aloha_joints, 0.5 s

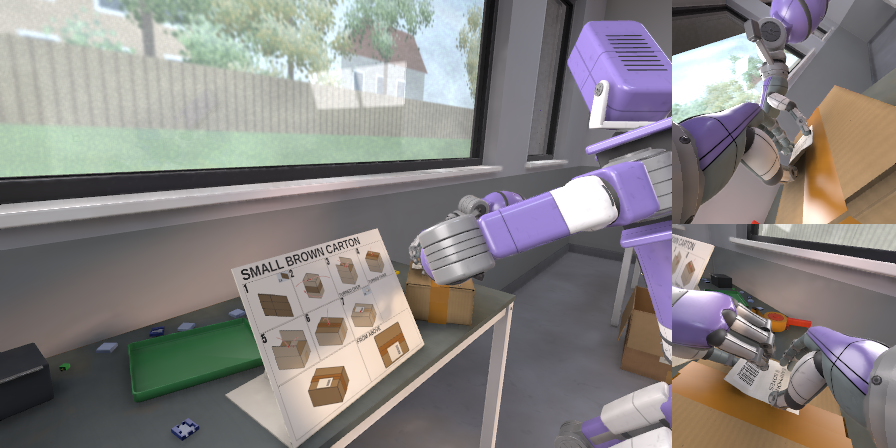R joints 77 47 -61 107 58 -46 37, 532 -61 123, -4 39 -92, 91 39 13, 43, tips 16 18 124, 21 76 125, 4 77 125, -13 77 122. L joints 93 46 -99 117 -27 -27 74, 510 -12 133, 60 -31 -73, -29 77 -57, 31, tips 15 -21 124, 21 -67 125, 4 -67 125, -13 -68 121. Torso joints 404. Base. Camera 81 956 477, 60 -77 -22, -78 -62 2
[1.630, 0.807, -1.730, 2.037, -0.475, -0.477, 1.283, 0.33, 0.015, -0.021, 0.124, 0.021, -0.067, 0.125, 0.004, -0.067, 0.125, -0.013, -0.068, 0.121, 1.338, 0.813, -1.058, 1.869, 1.005, -0.805, 0.643, 0.45, 0.016, 0.018, 0.124, 0.021, 0.076, 0.125, 0.004, 0.077, 0.125, -0.013, 0.077, 0.122, 0.404, 0.000, 0.000, 0.000]

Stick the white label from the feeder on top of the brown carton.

[1.608, 0.870, -1.715, 2.070, -0.500, -0.450, 1.288, 0.33, 0.015, -0.021, 0.125, 0.021, -0.067, 0.125, 0.004, -0.067, 0.125, -0.013, -0.068, 0.121, 1.328, 0.812, -1.062, 1.860, 0.996, -0.791, 0.637, 0.47, 0.009, 0.016, 0.124, 0.021, 0.076, 0.125, 0.004, 0.077, 0.125, -0.013, 0.078, 0.122, 0.404, 0.000, 0.000, 0.000]
